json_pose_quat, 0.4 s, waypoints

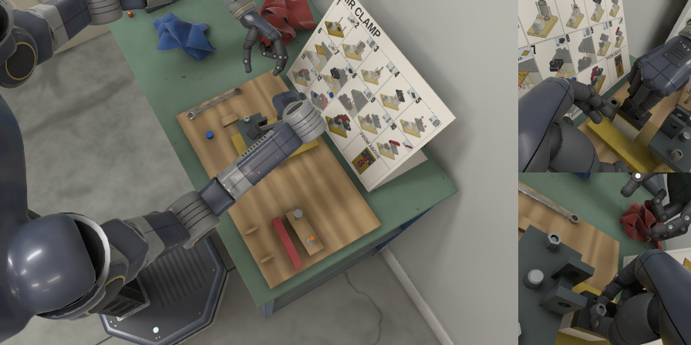R 552 13 104, 6 -2 -100, 24 97 0, 0, tips 14 36 124, 16 59 126, 6 44 72, -10 40 64, -21 39 58. L 565 149 159, -46 -62 -64, -80 60 0, 53, tips 15 -13 125, 24 -81 126, 7 -81 126, -10 -40 66, -21 -39 59. Base. Camera 267 -411 1049, 16 33 -93, 88 -48 -2
{"right": {"position": [0.552, 0.013, 0.104], "rotation": [0.033, 0.121, 0.992, -0.004], "gripper": 0.000, "thumb": [0.014, 0.036, 0.124], "index": [0.016, 0.059, 0.126], "middle": [0.006, 0.044, 0.072], "ring": [-0.010, 0.040, 0.064], "little": [-0.021, 0.039, 0.058]}, "left": {"position": [0.565, 0.149, 0.159], "rotation": [0.380, 0.407, -0.808, 0.191], "gripper": 0.053, "thumb": [0.015, -0.013, 0.125], "index": [0.024, -0.081, 0.126], "middle": [0.007, -0.081, 0.126], "ring": [-0.010, -0.040, 0.066], "little": [-0.021, -0.039, 0.059]}, "base": [0.000, 0.000, 0.000]}

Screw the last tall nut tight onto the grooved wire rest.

{"right": {"position": [0.552, 0.014, 0.104], "rotation": [0.033, 0.329, 0.944, -0.008], "thumb": [0.017, 0.052, 0.118], "index": [0.019, 0.043, 0.120], "middle": [0.006, 0.044, 0.068], "ring": [-0.010, 0.040, 0.060], "little": [-0.021, 0.040, 0.055]}}
